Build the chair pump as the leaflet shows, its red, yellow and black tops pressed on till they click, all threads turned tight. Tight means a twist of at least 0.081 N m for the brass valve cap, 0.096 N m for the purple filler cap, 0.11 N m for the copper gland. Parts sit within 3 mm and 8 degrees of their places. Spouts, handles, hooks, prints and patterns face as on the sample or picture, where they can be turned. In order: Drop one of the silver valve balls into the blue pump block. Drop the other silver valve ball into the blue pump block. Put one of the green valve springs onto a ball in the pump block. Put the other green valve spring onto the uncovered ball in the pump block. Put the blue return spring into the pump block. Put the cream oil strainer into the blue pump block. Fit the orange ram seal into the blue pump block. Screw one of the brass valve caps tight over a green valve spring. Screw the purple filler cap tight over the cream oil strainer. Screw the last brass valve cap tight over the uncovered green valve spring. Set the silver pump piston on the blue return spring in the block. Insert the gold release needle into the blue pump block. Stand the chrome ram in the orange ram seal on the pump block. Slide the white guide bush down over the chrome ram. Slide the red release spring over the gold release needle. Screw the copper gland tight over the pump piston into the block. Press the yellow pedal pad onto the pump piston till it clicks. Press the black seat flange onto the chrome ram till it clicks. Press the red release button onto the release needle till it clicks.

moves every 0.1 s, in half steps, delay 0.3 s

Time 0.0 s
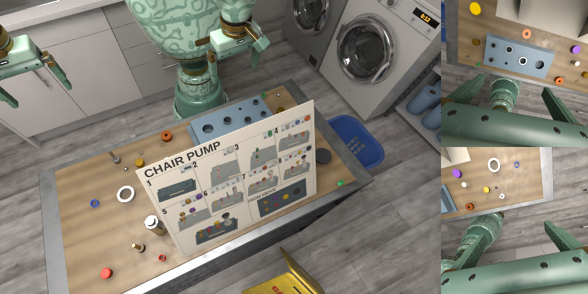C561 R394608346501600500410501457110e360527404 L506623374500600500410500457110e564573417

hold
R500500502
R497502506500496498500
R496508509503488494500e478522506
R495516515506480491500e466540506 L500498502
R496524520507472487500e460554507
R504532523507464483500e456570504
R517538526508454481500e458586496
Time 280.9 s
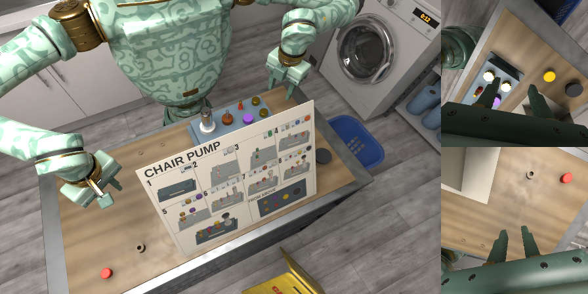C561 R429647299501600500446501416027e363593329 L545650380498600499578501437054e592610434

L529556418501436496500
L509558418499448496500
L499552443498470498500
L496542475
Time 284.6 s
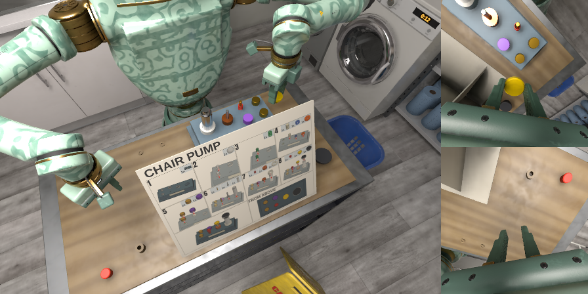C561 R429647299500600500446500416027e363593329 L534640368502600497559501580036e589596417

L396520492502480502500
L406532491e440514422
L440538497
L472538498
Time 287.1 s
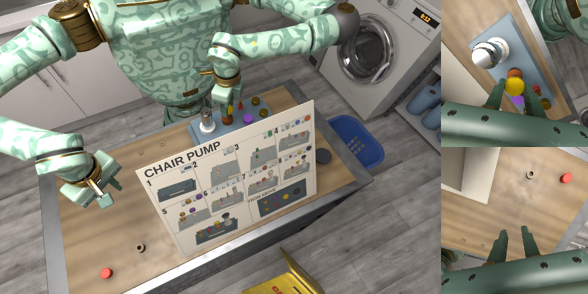C561 R429647299501600500446501416027e363593329 L501654367500600500536500593036e570598388

hold
hold
hold
hold
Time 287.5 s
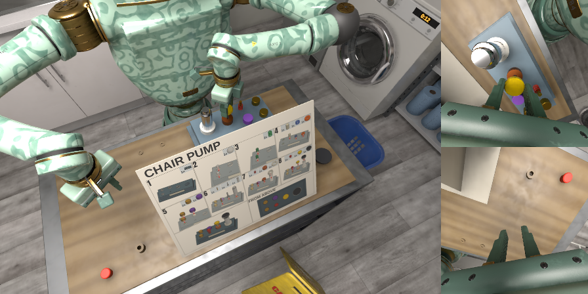C561 R429648299501600500446501416027e363593329 L501654367501600500536500593036e570597387

hold
L500500502500500500511
hold
hold
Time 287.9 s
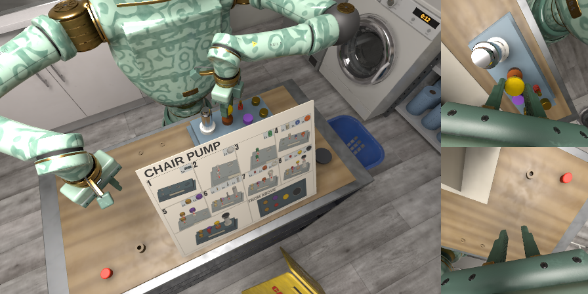C561 R429647299500600500446501416027e363593329 L501654367500600500536500593036e570598387

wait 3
L500486500
L502474500
L514470500500496500500
L534472501500490500500
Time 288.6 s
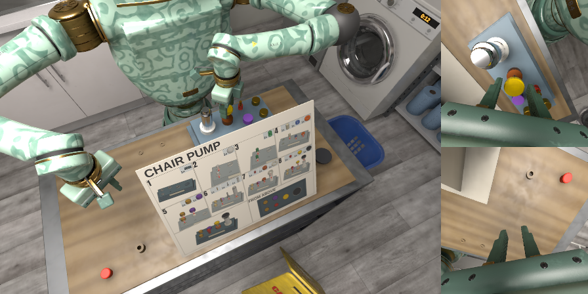C561 R429647299500600500446501416027e363593329 L501655367500600500536500593047e570598387

L562482502500480500500
L587494502500474500525
L599504504500470500500
L605508503500464500500
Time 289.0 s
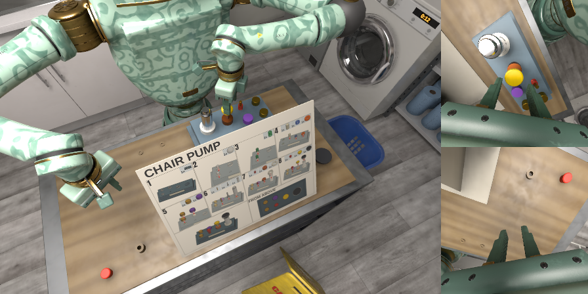C561 R429647299501600500446501416027e363593329 L505649367500600500533500595047e573593391

L601512500500462500500
L595512499500462500500
L592512494500462498500
L590512492500464498500
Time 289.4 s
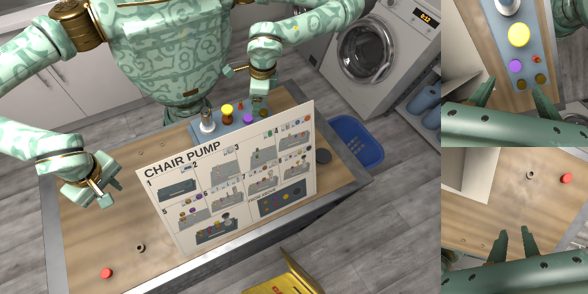C561 R429647299501600500446501416027e363593329 L526649367500600500509500600072e586594409

L591512486500464500500
L591514478500462500500
L589516463500462498500
L581518448500464498500
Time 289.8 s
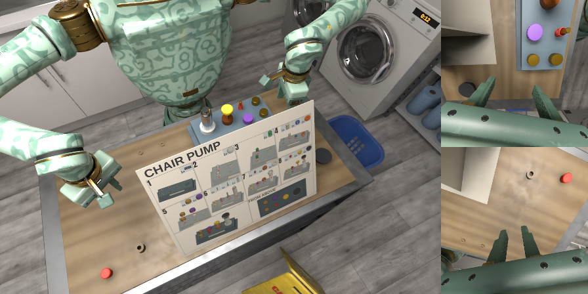C561 R429647299501600500446501416027e363593329 L547652366500600500480500598072e591596424

L570524430500466500500
L556532418498468500500
L536544413498476498500
L519552416498486498500
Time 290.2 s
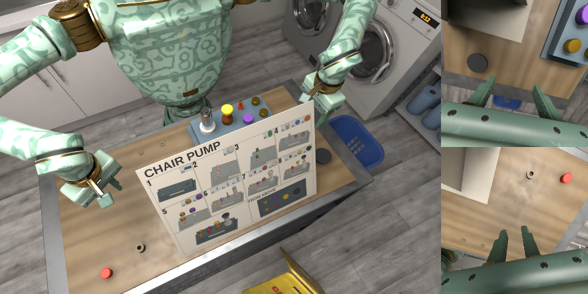C561 R429647299501600500446500416027e363593329 L569656357499600501450499587072e591599423

L507550444498494498500
L500542474
L498524489
hold
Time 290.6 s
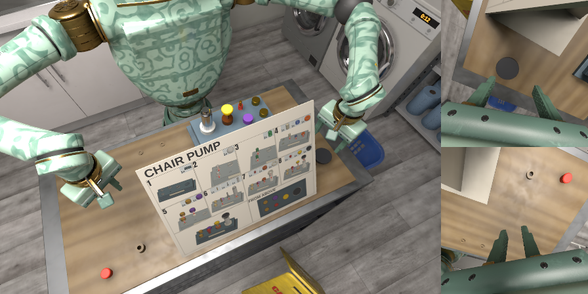C561 R429647299500600500446500416027e363593329 L576665341499600502438498578072e587603412

hold
hold
L498516500
L498532500
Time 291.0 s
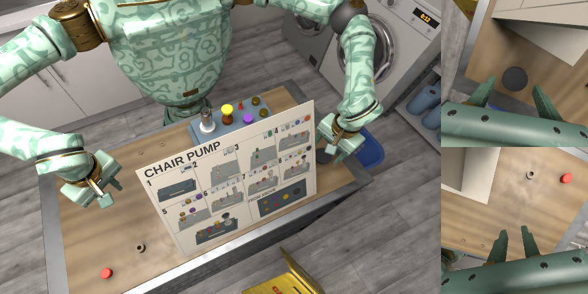C561 R429647299500600500446500416027e363593329 L577671337500600501437499578072e585606408

L498534500
L498526500
L500514502
hold
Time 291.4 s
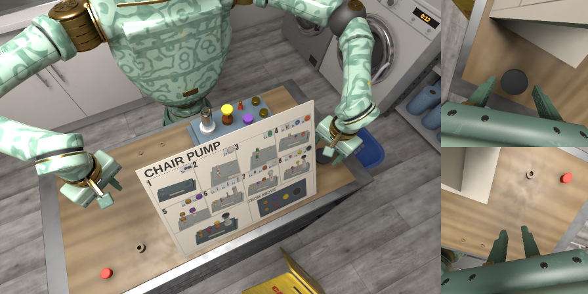C561 R429647299500600500446501416027e363593329 L576675337500600501437499578072e585608408

hold
L500498500500500500472
hold
hold
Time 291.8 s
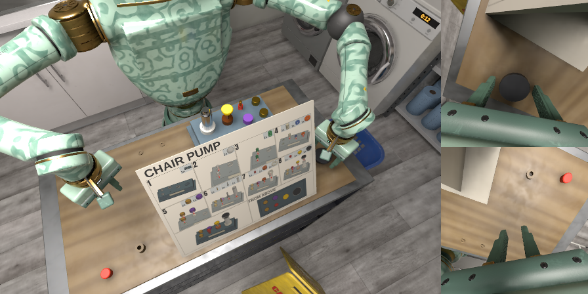C561 R429647299500600500446501416027e363593329 L576679337500600501437499578072e584610408

hold
hold
hold
L500476502500498500500
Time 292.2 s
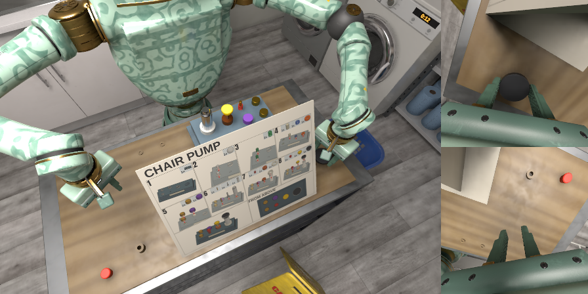C561 R429647299500600500446501416027e363593329 L576679337500600501437499578054e584610408

L500448502500496500500
L498422502500492500500
L497404504500488500500
L495394507500486500500
L494392513500486500500
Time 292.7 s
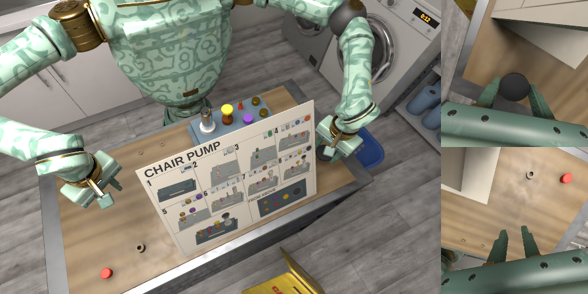C561 R429647299500600500446501416027e363593329 L576671337500600501436500576054e585607408

L488392522500484502500
L481400533502482502500
L472428548502482500500
L460458560502484500500
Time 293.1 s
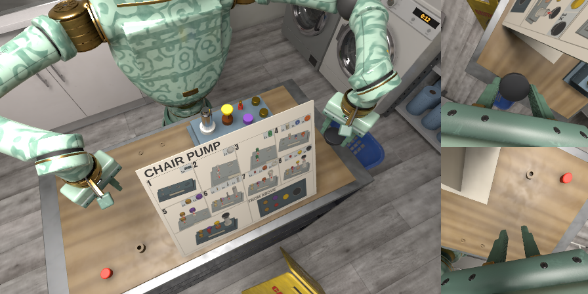C561 R429647299500600500446501416027e363593329 L575648339500600500428500569054e586596410

L441478568502484500500
L421488566502482500500
L404492554502480502500
L394494540502482502500
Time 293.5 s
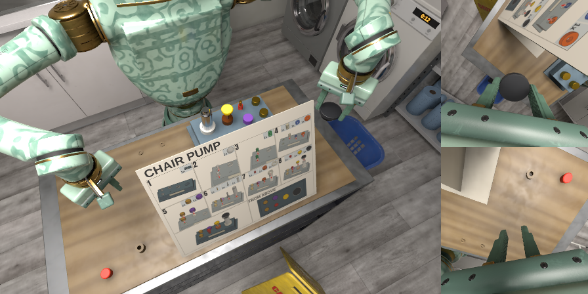C561 R429647299500600500446501416027e363593329 L568634350500600500419500559054e589587418

L389494525502482500500
L386494514502484502500
L386494506500486502500
L386494502500486502500
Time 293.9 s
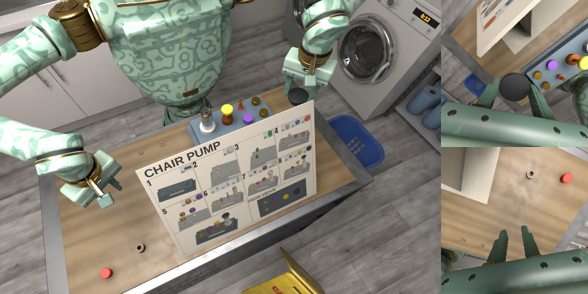C561 R429647299500600500446501416027e363593329 L547633360501600500412501547054e589582421

L387496500
L385496496500496502500
L384498494
L385502496
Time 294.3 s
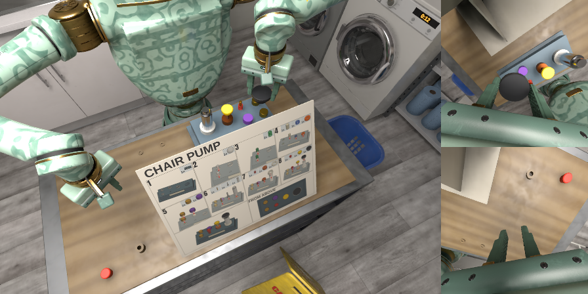C561 R429647299500600500446500416027e363593329 L522631361500600500407500537054e581574408

L393508497
L403516497
L434524498
L466528499
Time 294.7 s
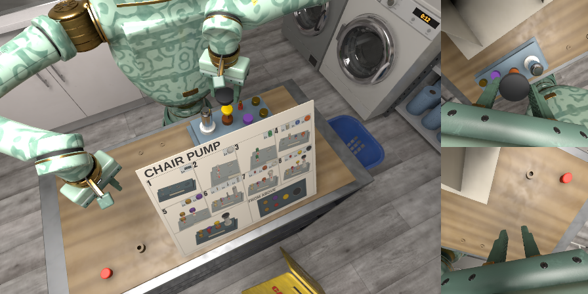C561 R429647299500600500446500416027e363593329 L497632360500600500407500536054e565567391

L488520500
hold
hold
hold
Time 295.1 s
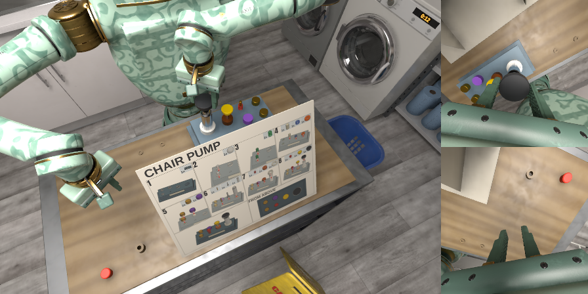C561 R429648299500600500446501416027e363593329 L485637360500600500407500536054e553568382

L500500502
L502504502
L502508502
L502510500
L500510500
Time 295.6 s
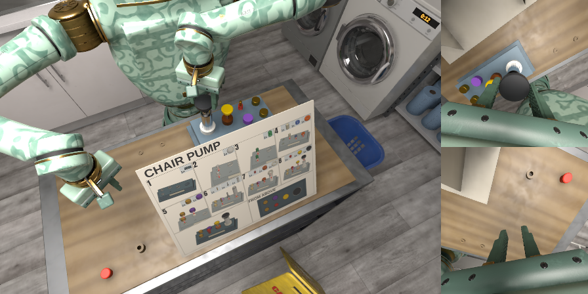C561 R429647299501600500446501416027e363593329 L485638360499600500407500536054e553568382

L500508502
L500508502
L500508500
L498508500
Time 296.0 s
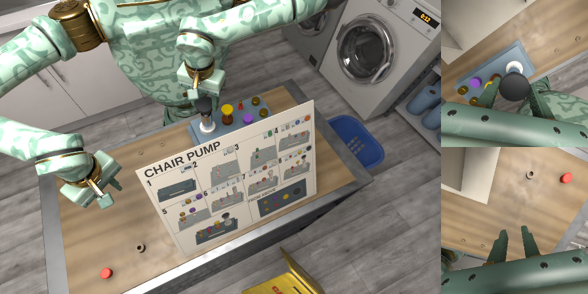C561 R429647299500600500446501416027e363593329 L485640360499600500407499536054e553570381

L498510500
L500510502
L500508502
L500508500
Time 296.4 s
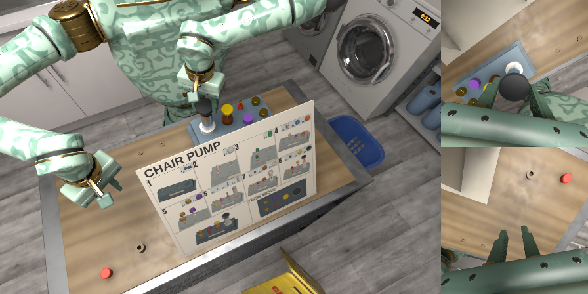C561 R429647299500600500446501416027e363593329 L485642360499600500407500536054e553571380

L500512500
L500514502
L500500500
hold
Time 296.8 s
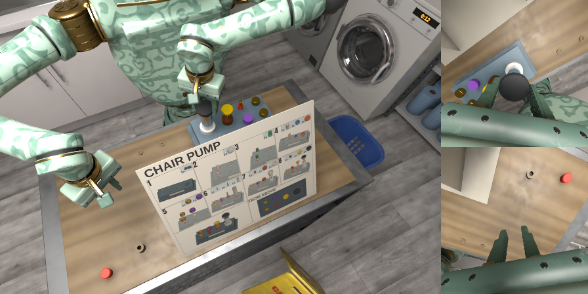C561 R429647299501600500446500416027e363593329 L485644360500600500407500536054e553572380

L500500500
hold
hold
hold
